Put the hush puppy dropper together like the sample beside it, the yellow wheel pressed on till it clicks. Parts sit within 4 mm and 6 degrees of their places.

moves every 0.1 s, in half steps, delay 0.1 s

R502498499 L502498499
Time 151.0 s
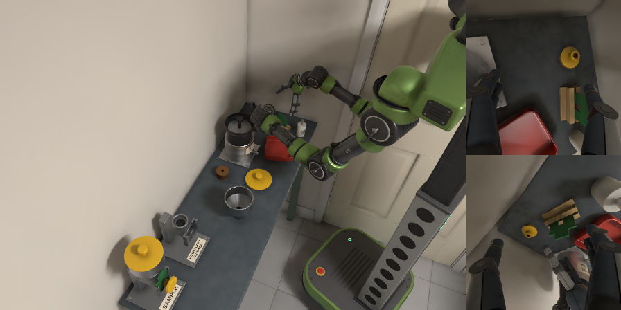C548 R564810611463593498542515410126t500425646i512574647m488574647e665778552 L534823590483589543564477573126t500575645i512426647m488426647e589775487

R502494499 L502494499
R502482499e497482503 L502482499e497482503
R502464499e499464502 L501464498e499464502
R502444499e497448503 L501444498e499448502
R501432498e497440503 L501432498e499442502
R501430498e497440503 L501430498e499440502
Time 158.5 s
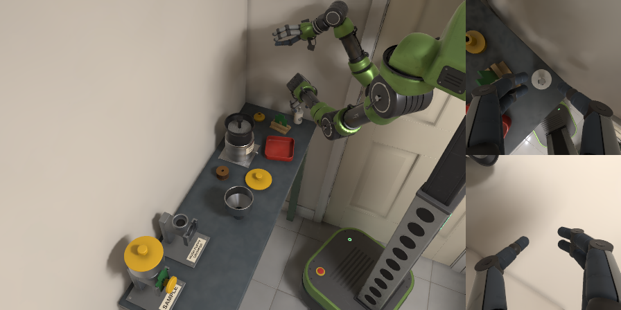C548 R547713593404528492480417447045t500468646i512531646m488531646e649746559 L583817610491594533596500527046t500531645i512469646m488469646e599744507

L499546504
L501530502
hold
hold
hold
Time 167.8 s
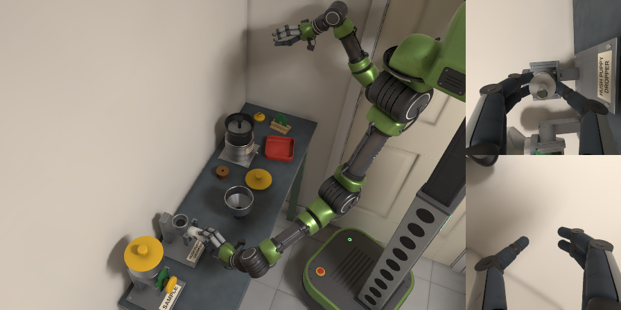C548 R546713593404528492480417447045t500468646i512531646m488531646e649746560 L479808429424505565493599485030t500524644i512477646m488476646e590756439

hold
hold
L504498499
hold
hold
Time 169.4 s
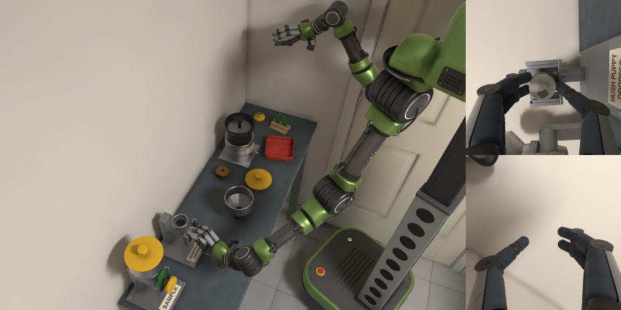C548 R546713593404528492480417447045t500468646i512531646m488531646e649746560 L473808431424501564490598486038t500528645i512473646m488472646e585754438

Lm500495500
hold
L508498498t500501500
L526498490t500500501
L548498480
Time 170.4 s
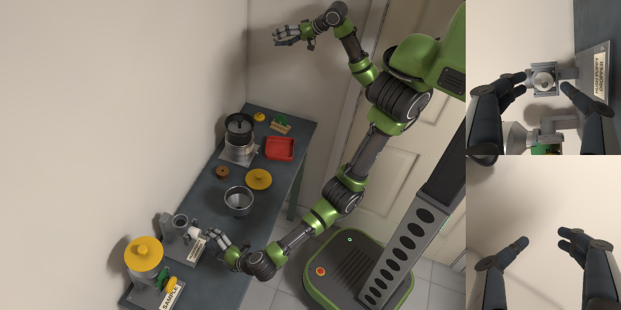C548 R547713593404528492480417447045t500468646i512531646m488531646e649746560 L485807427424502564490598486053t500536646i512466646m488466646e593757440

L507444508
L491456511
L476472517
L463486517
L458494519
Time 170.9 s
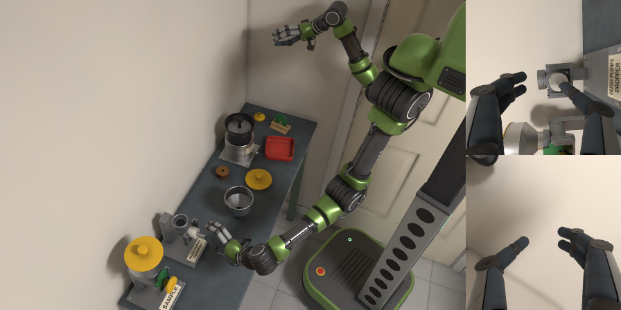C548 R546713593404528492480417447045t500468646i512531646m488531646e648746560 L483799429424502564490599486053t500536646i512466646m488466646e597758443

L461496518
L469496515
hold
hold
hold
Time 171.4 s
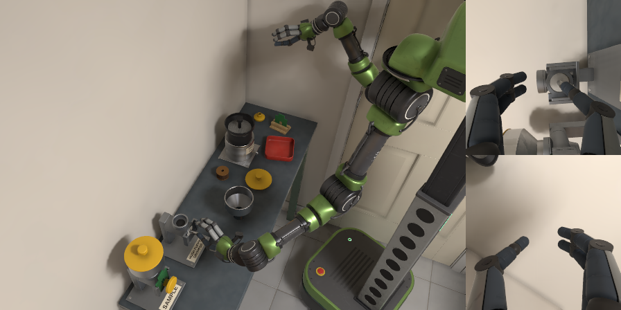C548 R546713593404528492480417447045t500468646i512531646m488531646e648746560 L477799431424502564490599486054t500537646i512466646m488466646e592757441

L499496502
hold
hold
L508496498
L519494494t500498499
L540490493501496496500
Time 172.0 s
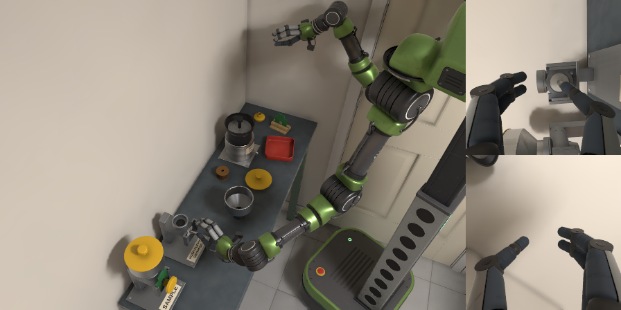C548 R546713593404528492480417447045t500468646i512531646m488531646e648746560 L477799431423502564491599486054t500537646i512466646m488466646e592757441

L558488498501492489500t500499500i500504501m500504501
L568484513502484479500t500501500i500512500m500512500
L570478534503478468500i500512500m500512500
L564476561505472459500t500496500i500501500m500502500
L553474582505468453500t500483497i500506498m500507498
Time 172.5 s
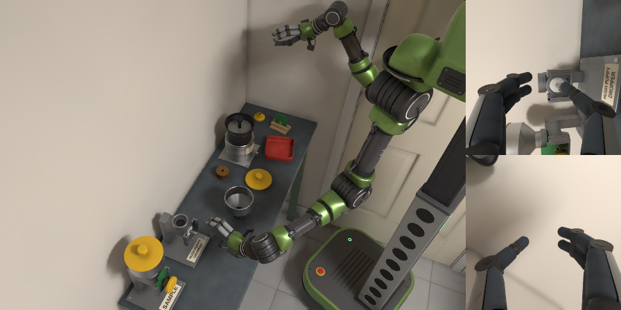C548 R547713593404528492480417447045t500468646i512531646m488531646e649746560 L487797433419511558504599487044t500536645i512475647m488475647e602759447

L546476601507466452500t500494500i500504500m500504500
L539476614507466452500t500491501
L538480624509466452500t500492498i500508498m500508498
L537480633507466454500t500499500i500501500m500501500
L541484640508466456500t500496499i500503499m500503499
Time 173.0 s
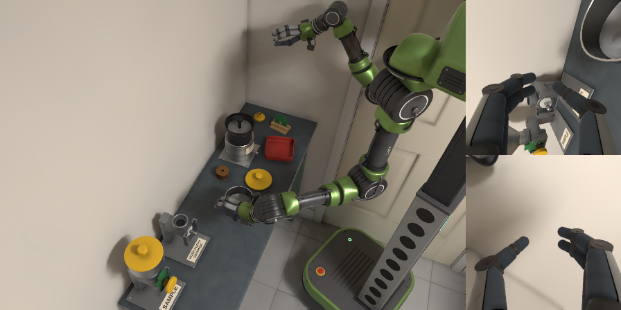C548 R546713593404528492480417447045t500468646i512531646m488531646e648746560 L495793453416536541537593495022t500521644i512482645m488482645e617761457

L546486645509466458500t500488497i500509498m500509498
L553488647507466458500t500500501i500500501m500500501
L559492645507464458500t500504502i500495501m500495501
L565494644505464461500i500493502
L571496642503464462500
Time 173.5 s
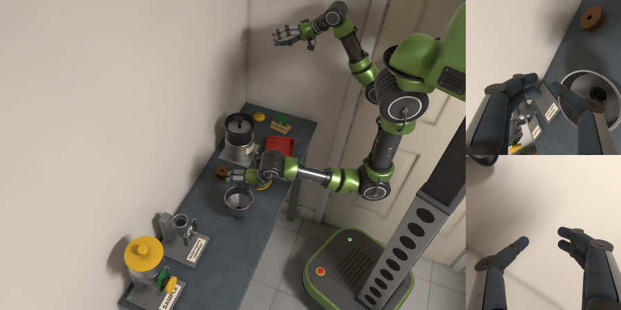C548 R546713593404528492480417447045t500468646i512531646m488531646e648746560 L504792481422558523561579511021t500520645i512482646m488482646e622761456

L576500640504466463500
L582504639502466464500
L585508636502466464500
L587510635500466465500
L589514632498466465500
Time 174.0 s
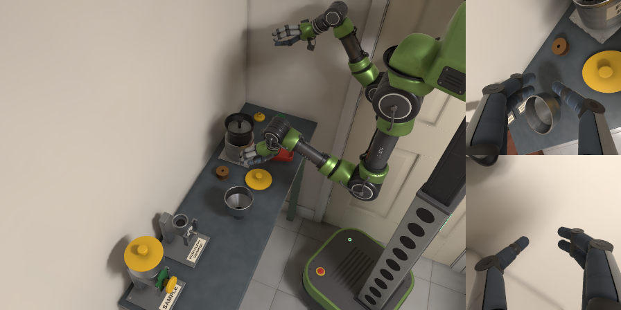C548 R546713593404528492480417447045t500468646i512531646m488531646e648746560 L519793507434575507573562528026t500522645i512479647m488479646e616761456

L591516632499468467500
L591518632499468467500
L589520632499468467500
L589522632499470467500
L587524633499470467500
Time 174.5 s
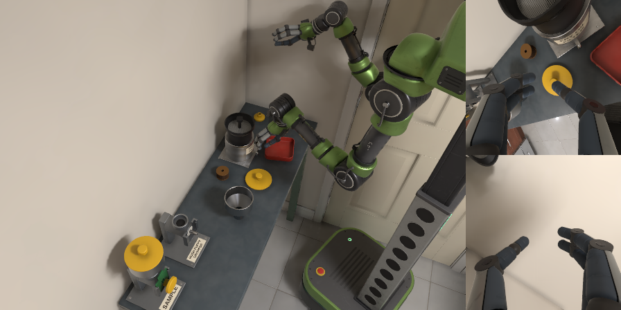C548 R546713593404528492480417447045t500468646i512531646m488531646e648746560 L536797532451587493577547543026t500522645i512479647m488479646e607760465

L587524633499470469500
L584522632499470469500
L584522632499470469500
L584520632501470468500
L584520632501468468500
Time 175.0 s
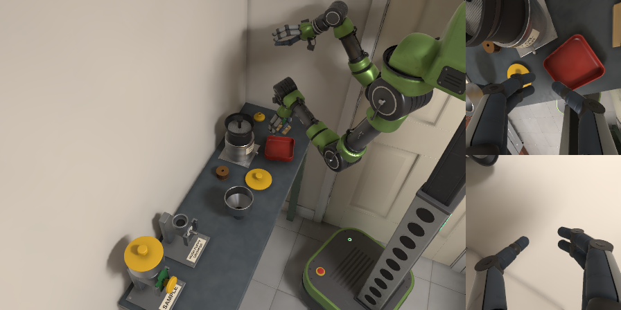C548 R547713593404528492480417447045t500468646i512531646m488531646e648746559 L552802558473595484575532558026t500522645i512479647m488479646e600756482

L586518631503468468500
L588516629503468468500
L590514624504466470500
L589510614504468472500
L585508600503470474500
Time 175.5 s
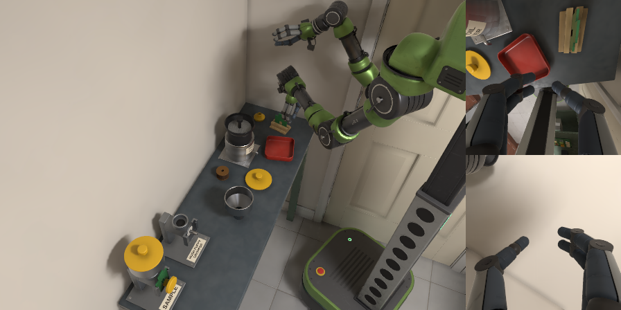C548 R547713593404528492480417447045t500468646i512531646m488531646e649746559 L569806583496598481566517574026t500522645i512479647m488479646e596748500

L570504577503476480500
L554502555502484485500
L532500530504490491500
hold
hold
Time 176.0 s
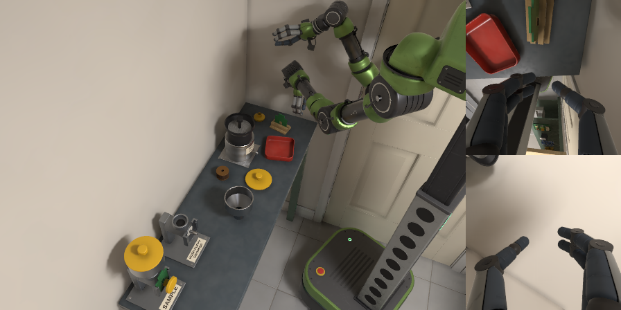C548 R547713593404528492480417447045t500468646i512531646m488531646e649746559 L581807596510598482557509582026t500522645i512479647m488479646e596741511

L502498499
hold
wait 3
L501500496
hold
hold
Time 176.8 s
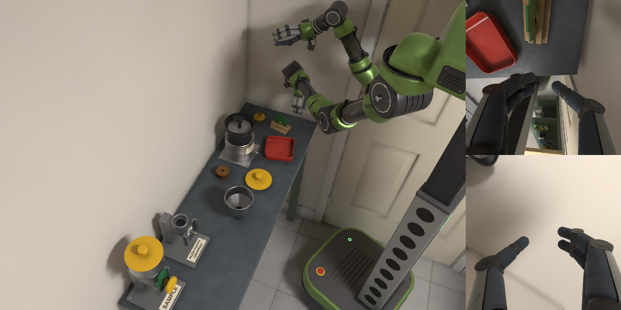C548 R547713593404528492480417447045t500468646i512531646m488531646e649746559 L581807597511598483556508582026t500522645i512479647m488479646e596741511

L499498496
hold
hold
L501498498 B503502500
B512508500
B525515500
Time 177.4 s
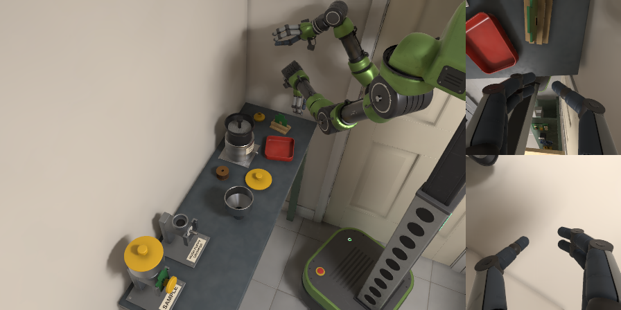C548 R546713593404528492480417447045t500468646i512531646m488531646e648746560 L581807596511598483556508582026t500522645i512479647m488479646e595741511

B535521499
B539524499
B536523500
B527517500
B513508500
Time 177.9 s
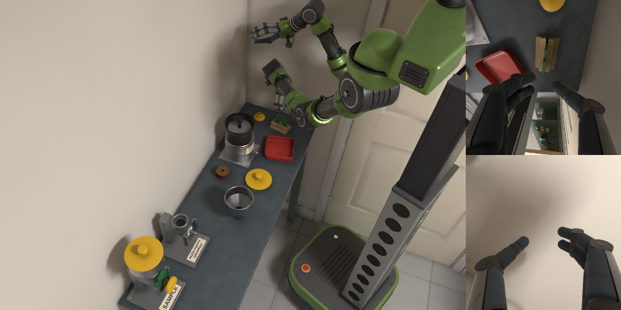C548 R524715599405529492480417448045t500468646i512531646m488531646e630746564 L559808602512598483556508582026t500522645i512479647m488479646e577741515

hold
hold
hold
hold
hold
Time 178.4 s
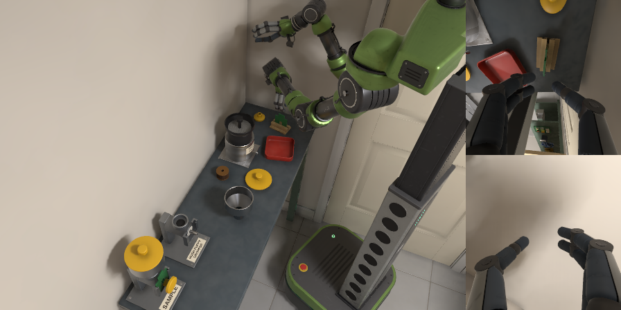C548 R527712597404527492481417447045t500468646i512531646m488531646e627746564 L561806601510598483557508582026t500522645i512479647m488479646e574741515

hold
hold
hold
hold
hold
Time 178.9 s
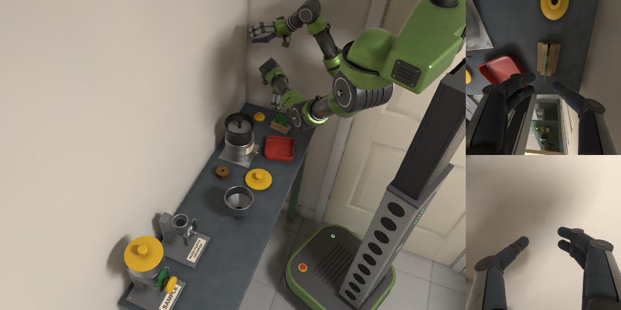C548 R524714599404528492480417447045t500468646i512531646m488531646e626746565 L558807602511598483557508582026t500522645i512479647m488479646e573741516

hold
hold
hold
hold
hold
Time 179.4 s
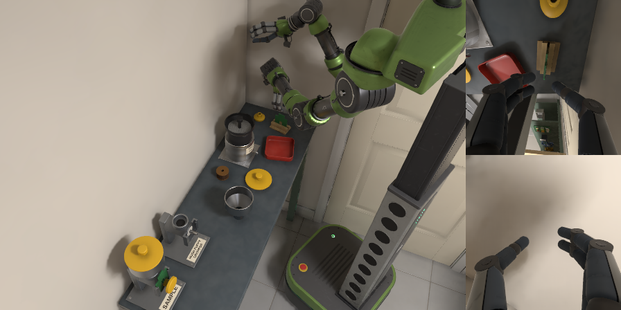C548 R524713599404528492480417447045t500468646i512531646m488531646e626746565 L559807602511598483557508582026t500522645i512479647m488479646e573741516

hold
hold
hold
L501508498t500499500i500502500m500501500
L501518498t500495500i500505500m500504500
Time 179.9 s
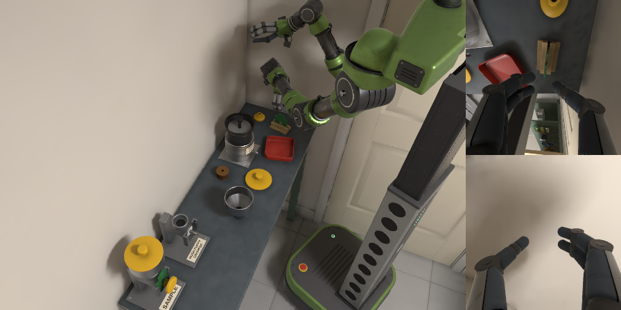C548 R525713598404528492480417447045t500468646i512531646m488531646e626746565 L559807601511598483557508582026t500522645i512479647m488479646e573741516

L503536495
L505548494500502500500t500496500m500504500
L506554492m500501500
L506552492t500494498i500505498m500504499
L505542494t500498499i500502499m500501500
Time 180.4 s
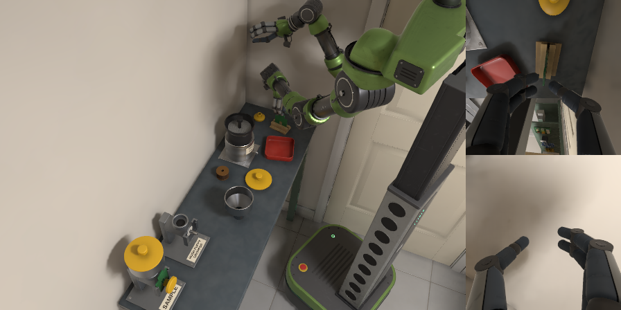C548 R524713598404528492480417447045t500468646i512531646m488531646e626746565 L559813601511598482557508582016t500517645i512484647m488483646e573740517

L503528495t500493498i500505499m500505499
L501516498t500500501i500500501m500500501
Lt500496499i500503499m500504499
Lt500505502i500497501m500499501
L501498498t500499501i500502501m500503501
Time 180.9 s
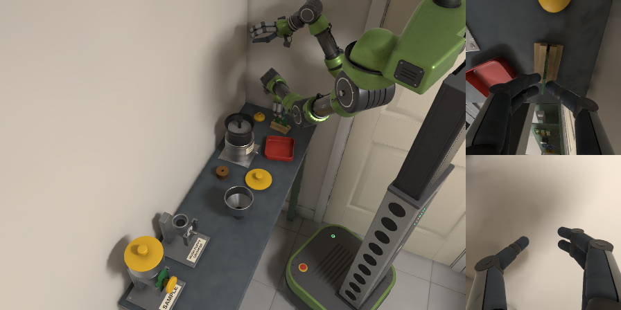C548 R524713598404528492480417447045t500468646i512531646m488531646e626746565 L560820601511598483557508582007t500512644i512488645m488487646e573739518

Lt500498501i500502501m500503501
Li500504500m500505500
Lt500495500i500505500m500506500
Lt500496500i500505500m500505500
Lt500501500i500505500m500503500
Lt500495498i500504498m500504498
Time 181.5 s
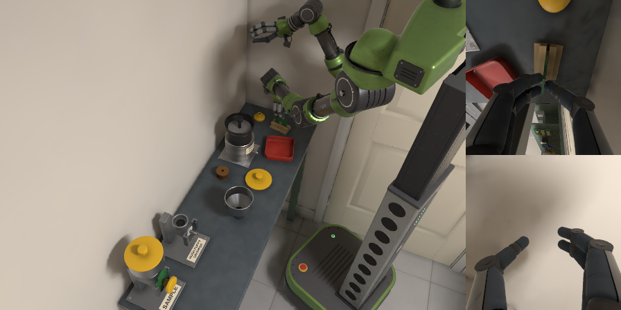C548 R524713598404528492480417447045t500468646i512531646m488531646e626746565 L560820601511598483557508582001t500510646i512491647m488491647e573739518

Lt500488494i500507496m500508496
Lt500483491i500510494m500511494
hold
Lt500485493i500511495m500512495
hold
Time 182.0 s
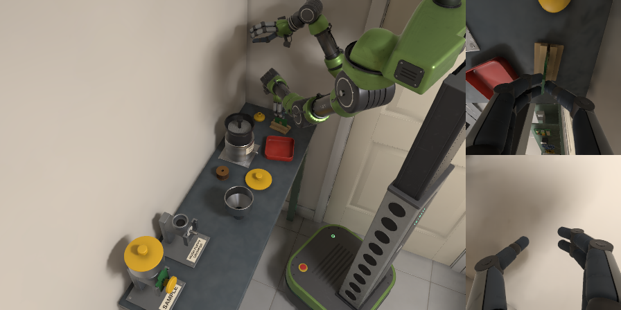C548 R524713598404528492480417447045t500468646i512531646m488531646e626746565 L560820601511598483557508582000t500508644i512492646m488492646e573739518

Li500512495
hold
hold
L501492498
L501486498
L501470496
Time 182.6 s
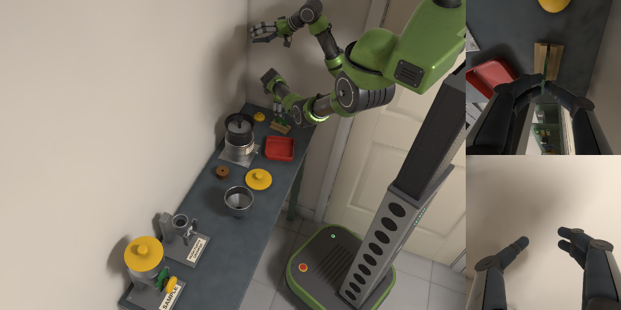C548 R524713598404528492480417447045t500468646i512531646m488531646e626746565 L560819601511598483557508582000t500508645i512492646m488492647e573739518

L498454492499498498500
L492432479499492496500
L485418463499484496500
L475408436498476494500
L468404413496468495500
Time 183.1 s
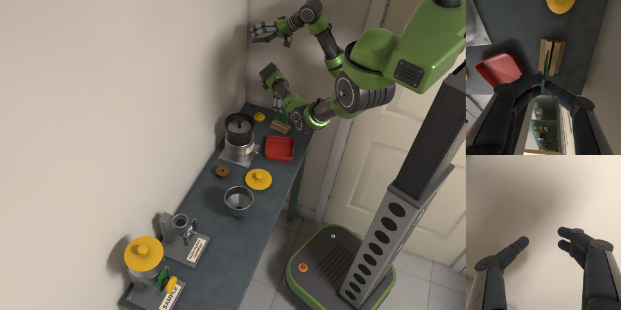C548 R524713599404528492480417447045t500468646i512531646m488531646e626746565 L558809598513598483554507584000t500508645i512492646m488492647e573743513

L462408390496464493500
L460414376496462493500
L459422366494462493500
L459428360494462493500
L458436358494462495500
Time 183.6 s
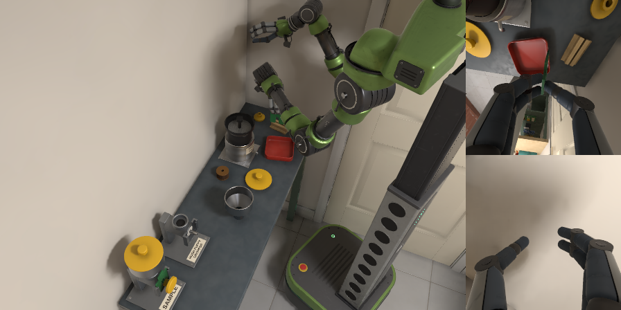C548 R524713598404528492480417447045t500468646i512531646m488531646e626746565 L551792577521597486533507594000t500508645i512492646m488492647e575752496

L458442356494464495500
L453448355495464497500
L451452354495464497500
L446456353494464500500
L443460354494462500500
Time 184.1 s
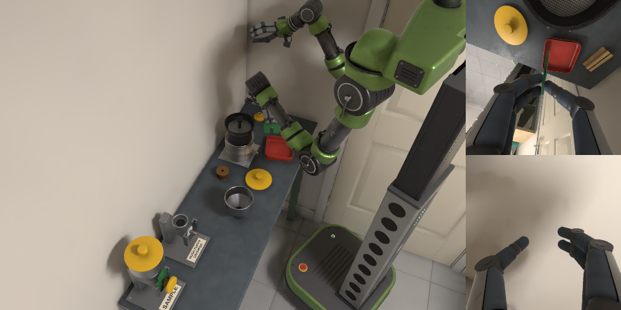C548 R524713598404528492480417447045t500468646i512531646m488531646e626746565 L542781550527596489509509599000t500508645i512492646m488492647e579758479

L437464356494462500500
L433468357496462501500t500486494m500513494
L427474359496462501500
L423478360497462503500
L420480361497462503500
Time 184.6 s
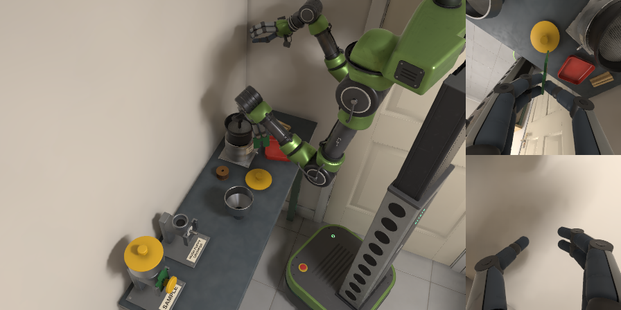C548 R524713598404528492480417447045t500468646i512531646m488531646e626746565 L529775523529596494484511598000t500508645i512492646m488492647e582760469

L416482362497462503500
L414484363497462503500
L412486365497462503500
L411488366497462505500
L411488366497464505500
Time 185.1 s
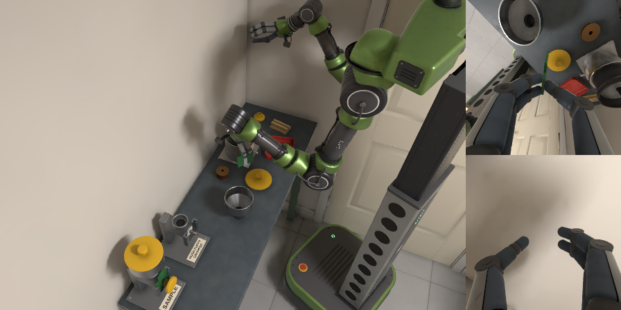C548 R524713598404528492480417447045t500468646i512531646m488531646e626746565 L513772497528596501459511591000t500508645i512492646m488492647e579760465

L410488364497464505500
L410488364497464505500
L412488363497464505500
L414488365497464505500
L414488365497462505500
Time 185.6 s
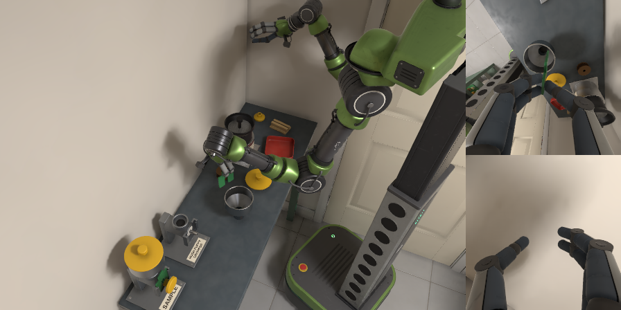C548 R524713598404528492480417447045t500468646i512531646m488531646e626746565 L496770472525597506438510578000t500508645i512492646m488492647e569758460

L414490365497460505500
L415496367497458505500
L418504370498456507500
L421516379498456507500
L429526392500458506500
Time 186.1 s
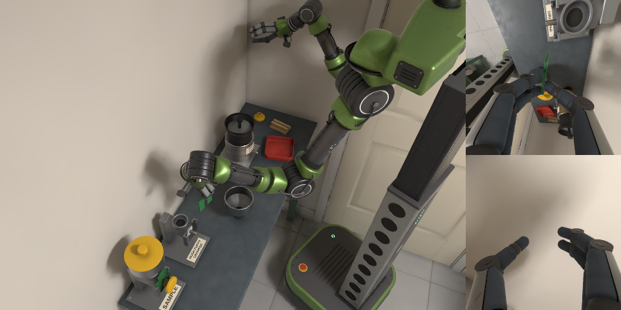C548 R524713598404528492480417447045t500468646i512531646m488531646e626746565 L479769447520597512419509558000t500508645i512492646m488492647e557753452

L445530418499466504500
L460528443499474504500
L478518467499484502500
hold
hold
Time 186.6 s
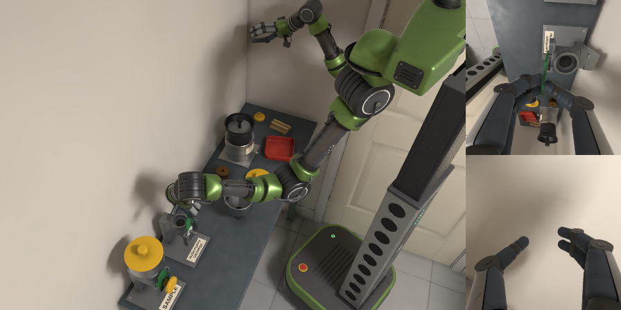C548 R524713598404528492480417447045t500468646i512531646m488531646e626746565 L469774433515598515409507542000t500508645i512492646m488492647e552750446

hold
hold
hold
R504498499
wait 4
L505496503
hold
hold
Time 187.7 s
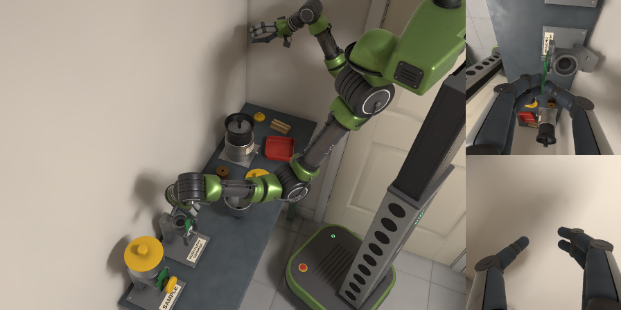C548 R524713598404528492480417447045t500468646i512531646m488531646e626746565 L469775433515598515409507541000t500508645i512492646m488492647e552750446

hold
L504498501
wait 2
L501510504498500499500
L498522507497500497500
L496532507497502497500
L496534507497502497500
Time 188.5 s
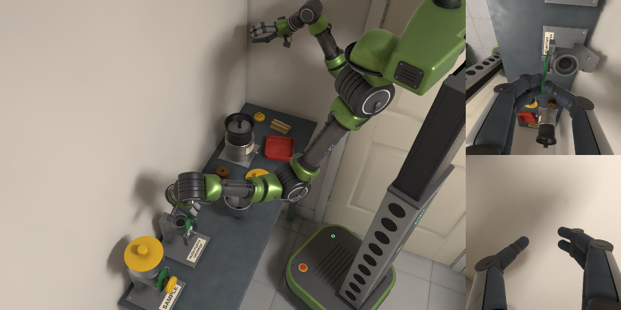C548 R524713598404528492480417447045t500468646i512531646m488531646e626746565 L469776433515598514409508541000t500508645i512492646m488492647e552750446

L499530504
L501524502
L500514500
L497508503
L495504504
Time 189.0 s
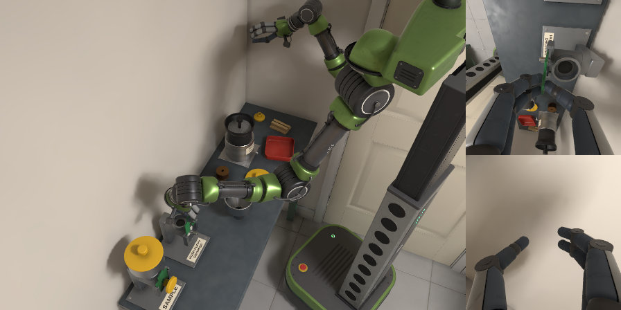C548 R524713598404528492480417447045t500468646i512531646m488531646e626746565 L468782434517598513410510541000t500508645i512492646m488492647e552750447

L495506504
L499510502
L501514502
hold
L504506499
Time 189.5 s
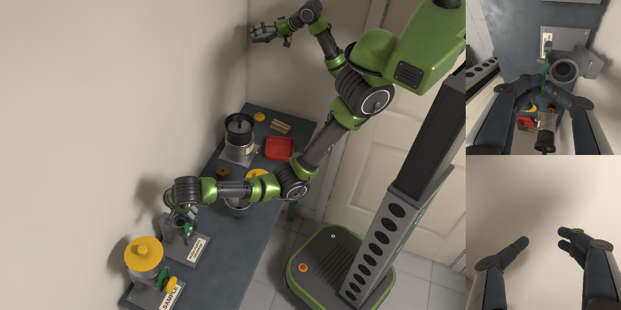C548 R524713598404528492480417447045t500468646i512531646m488531646e626746565 L466784435517598513410510541000t500508645i512492646m488493647e552750447

hold
hold
hold
L504510501
L506520500
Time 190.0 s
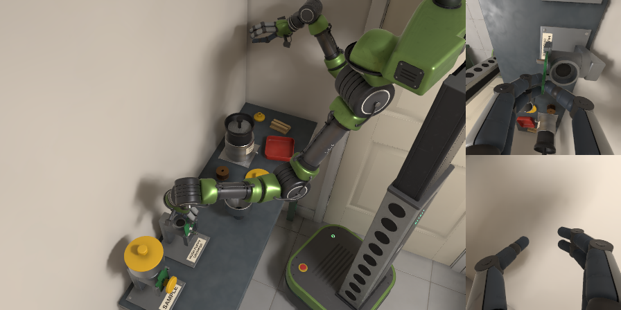C548 R524713598404528492480417447045t500468646i512531646m488531646e626746565 L467785434517598513410510541000t500508645i512492646m488493647e552750447

L508530500
L506532498500500500500
L506524498
L504514499t500490495i500509496m500510495
L504506499t500496499i500503499m500504499
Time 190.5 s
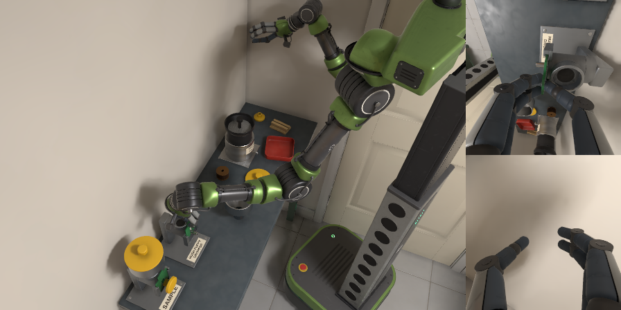C548 R524713598404528492480417447045t500468646i512531646m488531646e626746565 L467790434517598513410511541000t500508645i512492646m488493647e554751448

Lt500501500i500499500m500499500
Lt500502500i500498500m500498500
Lt500503500i500497500m500497500
Lt500504500i500496500m500496500
Lt500507500i500494500m500494500
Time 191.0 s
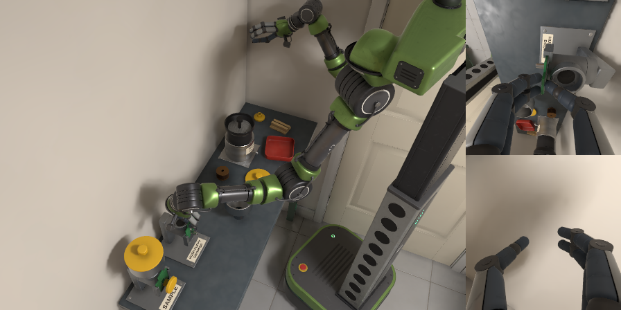C548 R524713598404528492480417447045t500468646i512531646m488531646e626746565 L467791434517598513410511541004t500511645i512489647m488490647e554751448

Lt500508500
Lt500507500i500497500
Lt500503500
Lt500499500
hold
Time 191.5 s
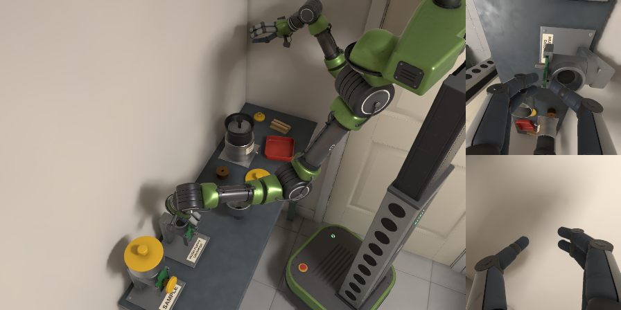C548 R524713598404528492480417447045t500468646i512531646m488531646e626746565 L467791434517598513410511541018t500519645i512484647m488484647e554751448

hold
hold
R505508503496506501500 L502490501
R506518507488512501500 L503482503501502502500
R507538510477524500500 L505466511504506507500
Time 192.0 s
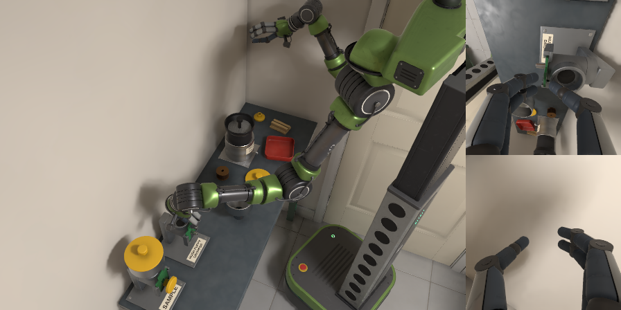C548 R524714598404528493480417448045t500468646i512531646m488531646e626746565 L467790434517598513410511541016t500517645i512484647m488484647e554751448

R511554516467536501500 L509452524506510515500t500504501i500495500m500495500
R513574521454548501500 L518440547512518526500t500513501i500487500m500487500
R516588525447556503500 L525436570515526535500t500520500i500479500m500479500
R516596527442562502500 L531440597520534546500t500525500i500475500m500475500
R516600527442564502500 L537450620522540552500t500520500i500480500m500480500
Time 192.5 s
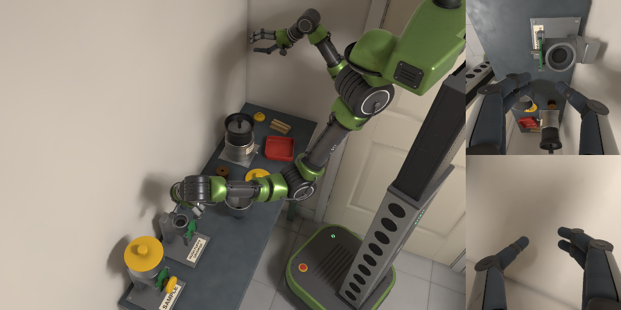C548 R525726602405528512470407478045t500468646i512531646m488531646e631749561 L469781442505598517414496550046t500532646i512469647m488469647e558753449

R514602527440566503500 L540462636523542556500
R514602525440566503500 L543472646523542556500t500505499
R513602523440566501500 L542478650524540553500m500498499
R513600523440566501500 L542480650523540551500
R513600521440566501500 L540482651523540551500
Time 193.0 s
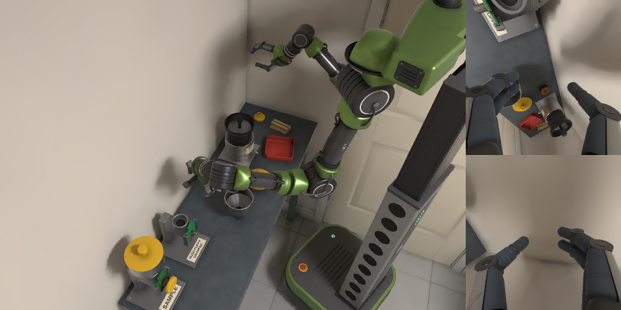C548 R528746608415536539473408528045t500468646i512531646m488531646e637753557 L475775469477592533438460568077t500548645i512454647m488454647e576759457

R512600519440568501500 L540482651523538550500
R513598517442568500500 L540482651525538551500
R513598515442568500500 L540480651525538551500
R515596514442568500500 L542480650525538551500
R514594513442568502500 L545482647525538551500
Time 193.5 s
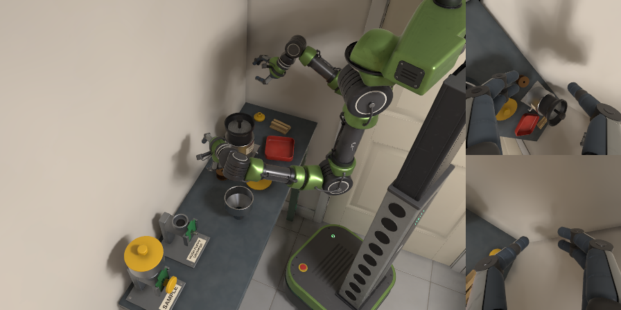C548 R530766612437555555496427568045t500468646i512531646m488531646e637753557 L482771498460574554475435572078t500548645i512453647m488453646e591761461

R514592513444568502500 L549482646523538551500
R514592511444568500500 L555482644524536553500
R513592509444570500500 L564484642526536555500
R513594509444570500500 L572484637526534555500
R512598507444570500500 L584484630527532557500
